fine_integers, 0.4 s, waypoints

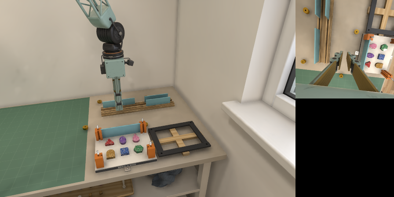R 787 82 914, -1 -1 -100, -59 -81 1, 18. Base. Camera 263 -578 1404, 65 58 -48, 66 -75 -3
78662,8188,91431,29728,-9765,-107,1802,0,0,0

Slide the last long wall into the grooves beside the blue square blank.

88044,19710,90455,29853,-9764,4,1802,16,2,3
